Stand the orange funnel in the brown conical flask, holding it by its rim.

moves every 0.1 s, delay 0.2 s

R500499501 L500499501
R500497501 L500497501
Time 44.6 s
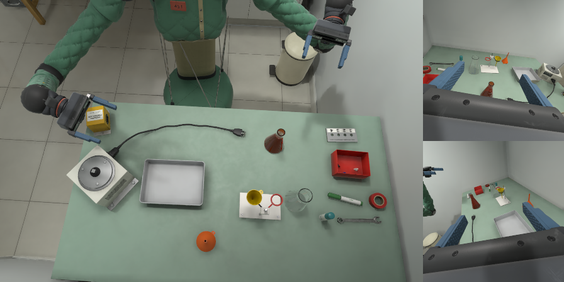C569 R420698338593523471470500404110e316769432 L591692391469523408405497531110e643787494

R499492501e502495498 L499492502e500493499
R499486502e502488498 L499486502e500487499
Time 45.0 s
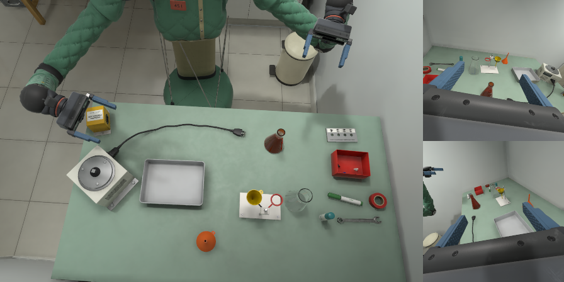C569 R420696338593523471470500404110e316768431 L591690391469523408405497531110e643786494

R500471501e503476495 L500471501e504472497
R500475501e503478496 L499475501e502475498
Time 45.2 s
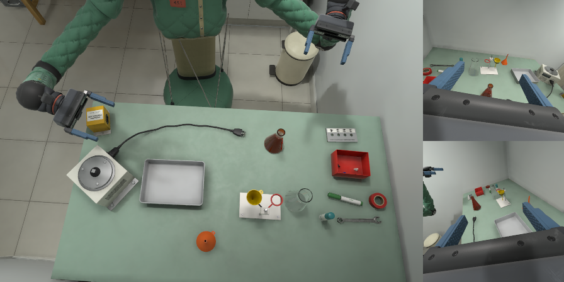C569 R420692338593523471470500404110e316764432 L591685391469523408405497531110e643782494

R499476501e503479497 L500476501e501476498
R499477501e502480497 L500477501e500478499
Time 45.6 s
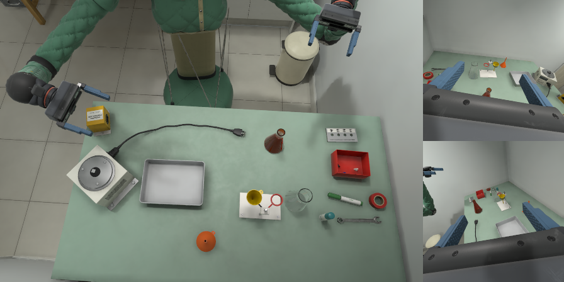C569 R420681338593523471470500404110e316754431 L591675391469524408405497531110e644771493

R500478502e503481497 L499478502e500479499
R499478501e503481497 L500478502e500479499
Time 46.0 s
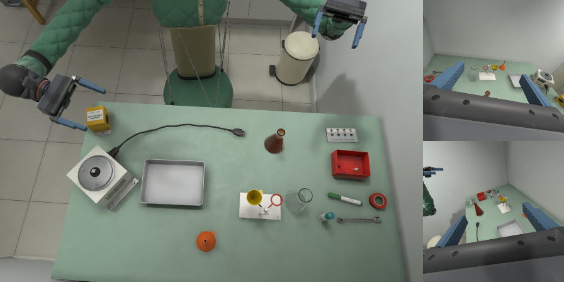C569 R420672338593523471470500404110e316745431 L591666391469523408405497531110e644762493

R500478502e503480498 L500477501e500478499
R499478502e503480498 L499478502e500479499
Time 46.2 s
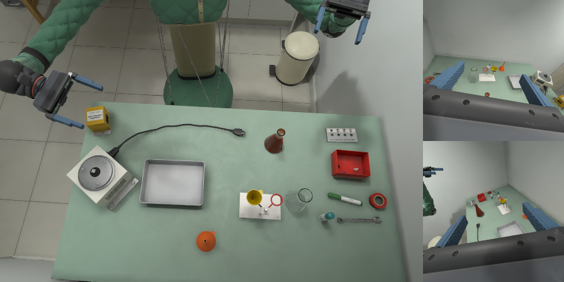C569 R420668338593523471470500404110e316740431 L591661391469523408405497531110e644758493

R499480501e503481498 L499480502e499481500
R500484501e503483500 L500484502e496485502
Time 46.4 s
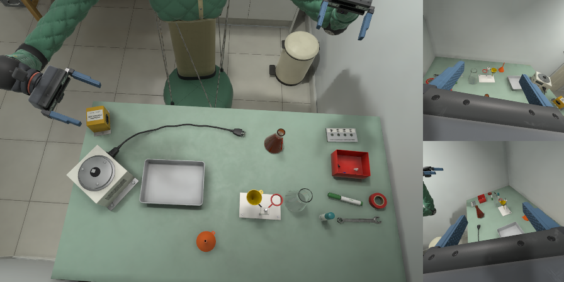C569 R420663338593523471470500404110e316735431 L591657390469523408405497531110e644753493

R500492501 L500492501e497492501
hold
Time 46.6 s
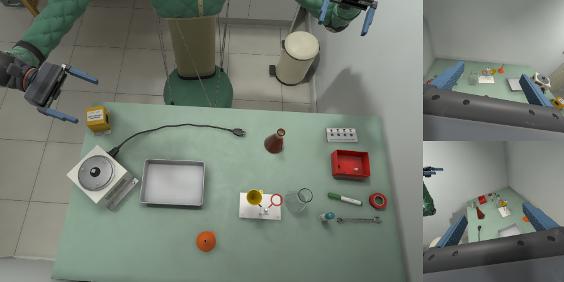C569 R420659338593523471470500404110e316731431 L591653391469523408405497531110e643749494

L499499501
hold
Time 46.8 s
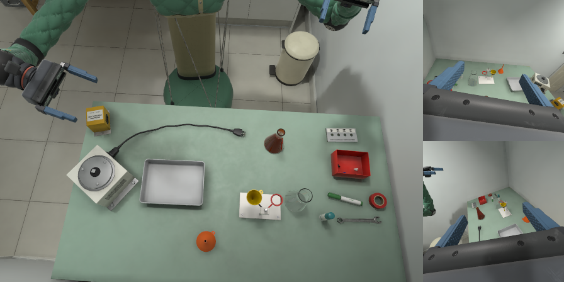C569 R420658338593523471470500404110e316728432 L591652391469523408405497531110e642747494

hold
R500499501
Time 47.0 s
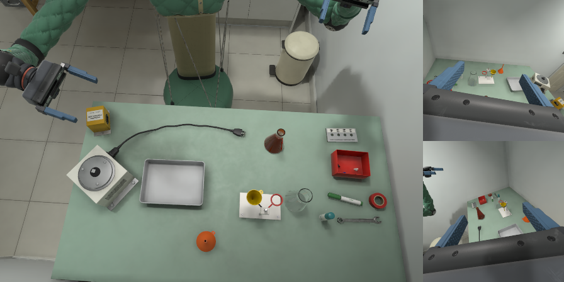C569 R420659338593523471470500404110e316729432 L591652390469523408405497531110e643747494

R505503496501501501500
R512509489502503502500
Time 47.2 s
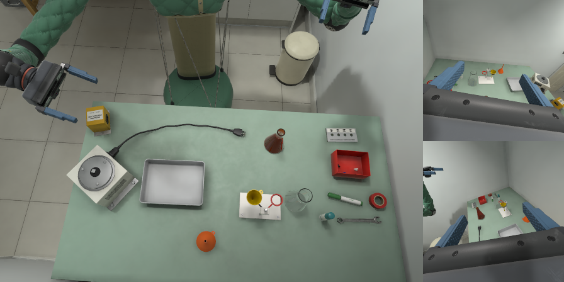C569 R420659338593523471470500404110e316729432 L591652390469523408405497531110e643747494

R519516480503507503500
R524522474505509505500
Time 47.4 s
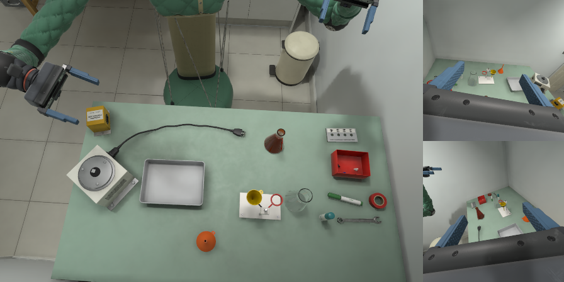C569 R421660336592525471469501405110e316729431 L591652391469523408405497531110e643747494

R527526470506511506500
R529528468507513507500
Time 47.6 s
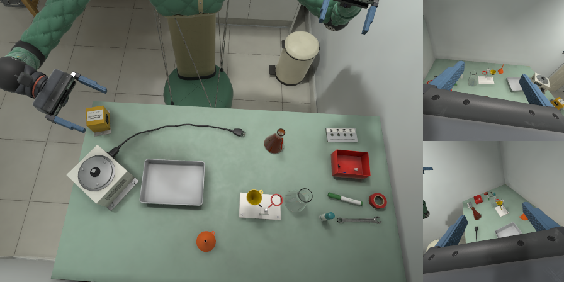C569 R426664331590528466464503407110e318728429 L591652391469523408405497531110e643747494

R528529468508515508500e521496473
R527529469508515508500
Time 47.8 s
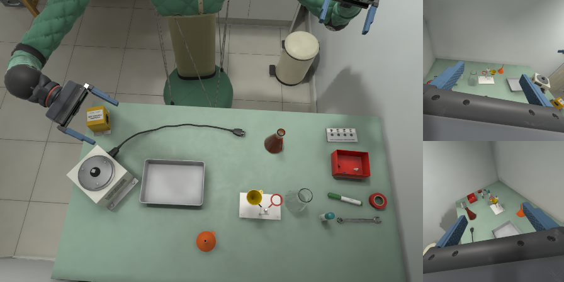C569 R432671324585534461456505410110e320727425 L591652390469523408405497531110e643747494

R526529469508515508500
R525529471508515508500
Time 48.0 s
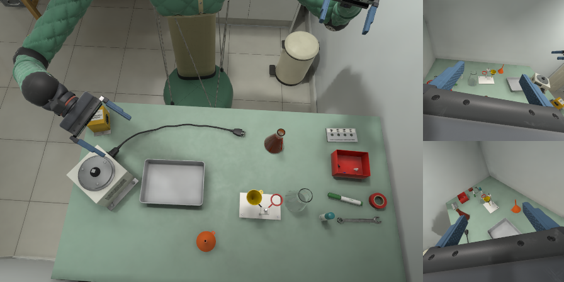C569 R438677317579542454447508416110e324726420 L591652390469523408405497531110e643747494

R524529472509516509500
R523530473509516509500
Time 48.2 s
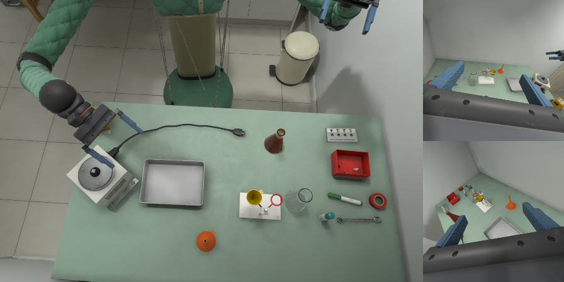C569 R444684310571549449438510422110e329725414 L591652390469523408405497531110e643747494

R523530472508515508500
R523531473508515508500
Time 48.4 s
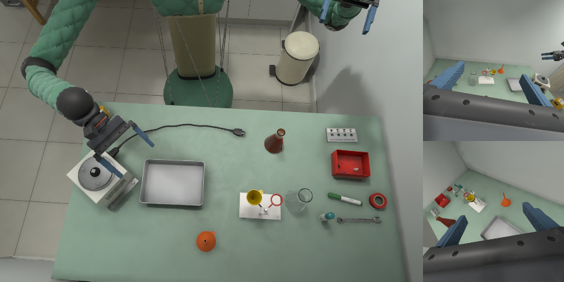C569 R450690304562557445429510431110e334725408 L591652390469523408405497531110e643747494

R523531473509516509500
R523532473509515509500
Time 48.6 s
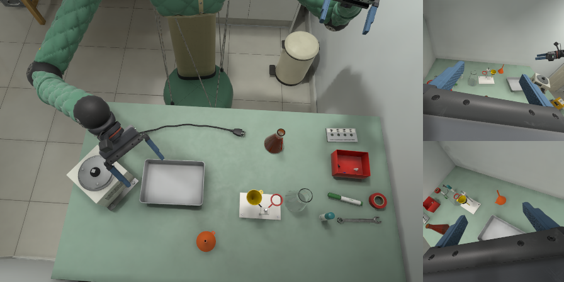C569 R455697297552563443421510439110e341724403 L591652391469523408405497531110e643747494

R524533473508515508500
R524534474508515508500
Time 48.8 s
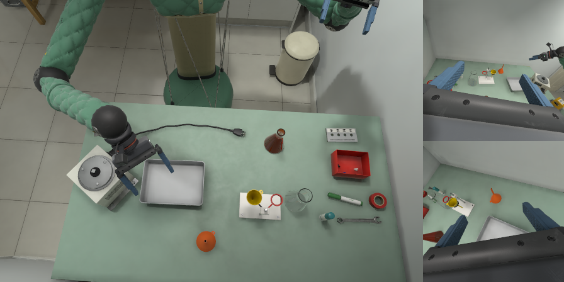C569 R460704291541570442414509449110e349724397 L591652391469523408405497531110e643747494

R524534474507514508500
R524535474507512507500
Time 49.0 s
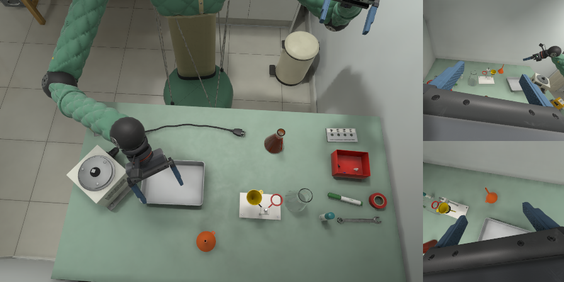C569 R465712285531576442409506459110e358724392 L591652390469523408405497531110e643747494

R524535474505510505500
R525535474503507503500
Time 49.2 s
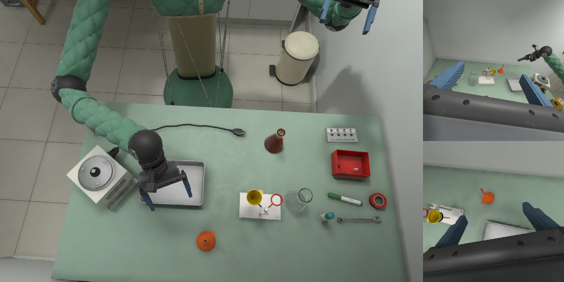C569 R471720279521580444405503468110e368723387 L591652390469523408405497531110e643747494

R526535474502503502500
R526534474e544505492
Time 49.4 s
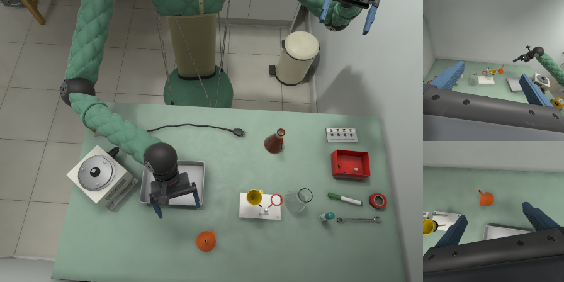C569 R477728273515583446403501475110e376723384 L591652390469523408405497531110e643747494

R525533476
R523531479
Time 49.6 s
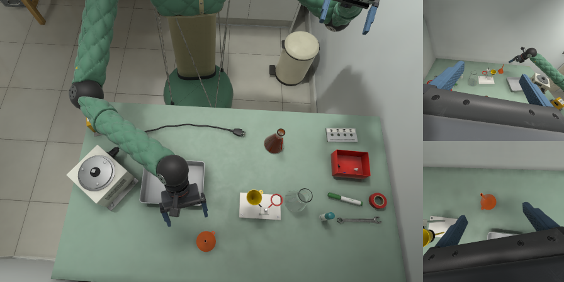C569 R482735267513584447403500476110e385723381 L591652391469523408405497531110e643747494

R518523483
R513517487
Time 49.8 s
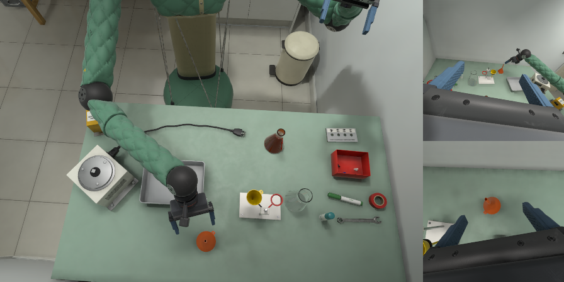C569 R488743262513584447403500476110e393724380 L591652390469523408405497531110e643747494

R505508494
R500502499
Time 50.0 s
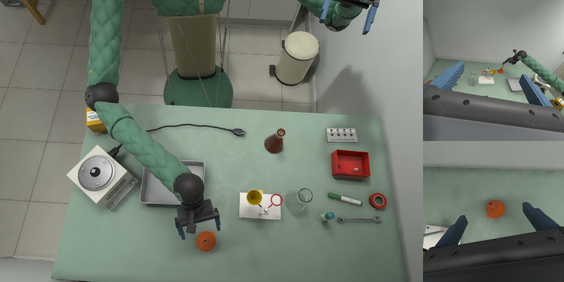C569 R492748259513584447403500476110e398724379 L591652390469523408405497531110e643747494

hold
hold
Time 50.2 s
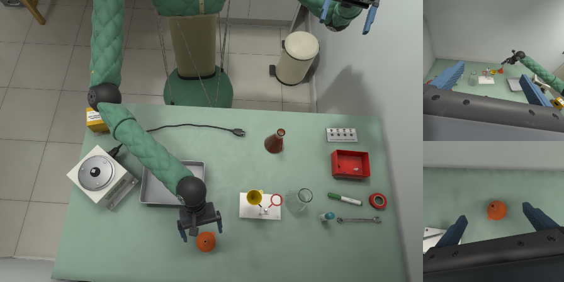C569 R493749257513584447403500476110e401724379 L591652390469523408405497531110e643747494

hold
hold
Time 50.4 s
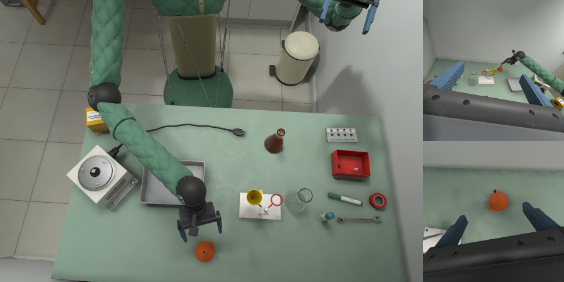C569 R493749257513584447403500476110e401724379 L591652391469523408405497531110e643747494

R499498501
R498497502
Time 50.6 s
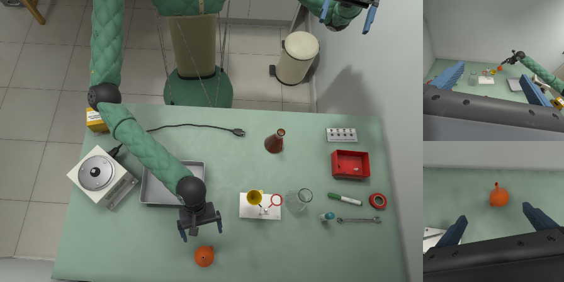C569 R493749257513584447403500476110e401725379 L591652391469523408405497531110e643747494

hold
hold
